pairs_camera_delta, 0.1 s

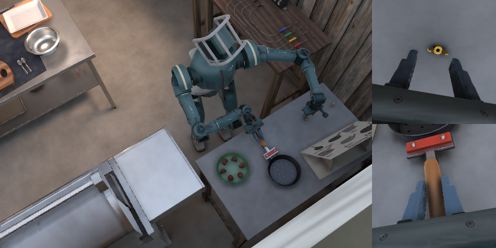R 447 93 2014, 49 85 22, -83 53 -18, 23. L 752 -54 2061, 6 42 91, -91 40 -13, 48. Base. Camera 2849, -6 -41 -91

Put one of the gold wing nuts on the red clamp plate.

R: position x=+0 y=+0 z=+0 rotation rx=+0.1 ry=+0.0 rz=+0.0 grip=-23 | L: position x=-2 y=+6 z=+9 | base forward=+0 left=+0 turn_left=+0.0
